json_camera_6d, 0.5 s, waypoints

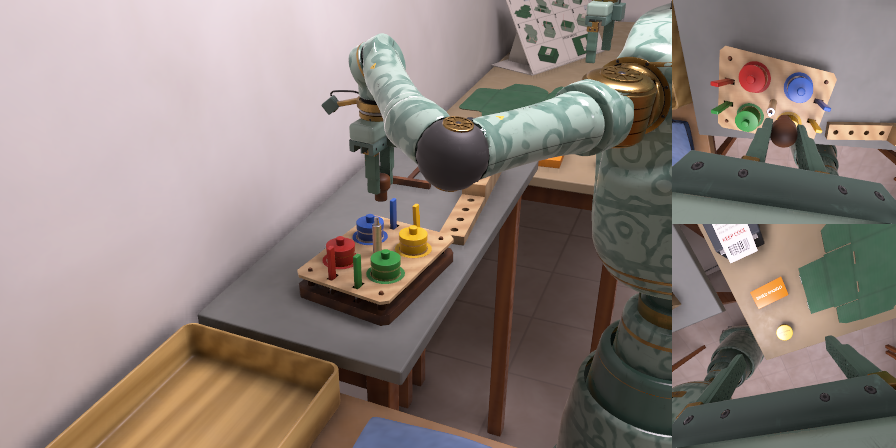R 626 -412 1713, 6 88 48, 57 -42 71, 110. L 76 -73 1239, 5 88 48, 57 -42 71, 32. Base. Camera 705, -5 -88 -47
{"right": {"position": [0.626, -0.412, 1.713], "rotation": [-0.821, -0.230, 0.522, 0.568, -0.420, 0.708], "gripper": 0.110}, "left": {"position": [0.076, -0.073, 1.239], "rotation": [-0.820, -0.235, 0.521, 0.569, -0.421, 0.706], "gripper": 0.032}, "base": [0.000, 0.000, 0.000]}

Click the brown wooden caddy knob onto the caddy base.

{"right": {"position": [0.626, -0.412, 1.713], "rotation": [-0.821, -0.230, 0.522, 0.568, -0.421, 0.708], "gripper": 0.110}, "left": {"position": [0.067, -0.050, 1.226], "rotation": [-0.820, -0.232, 0.523, 0.570, -0.415, 0.709], "gripper": 0.020}, "base": [0.000, 0.000, 0.000]}
